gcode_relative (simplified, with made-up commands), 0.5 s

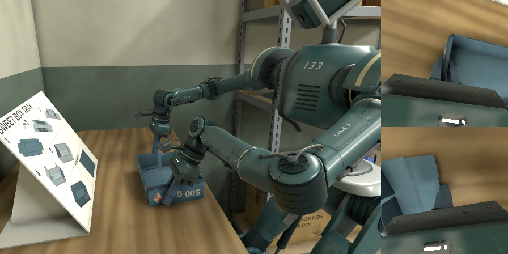R 462 -348 14, 18 -4 -98, 8 -100 6, 0. L 492 7 17, 50 0 -87, 0 -100 0, 14. Base. Camera 618 655 410, -27 -92 -29, -96 28 0

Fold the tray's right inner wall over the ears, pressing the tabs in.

T1 G91 G1 X-2.6 Y4.2 Z9.8 A4.9 B-10.0 C-5.3 S0.1
T2 G91 G1 X0.0 Y0.0 Z0.0 A0.0 B0.0 C0.0 S14.6
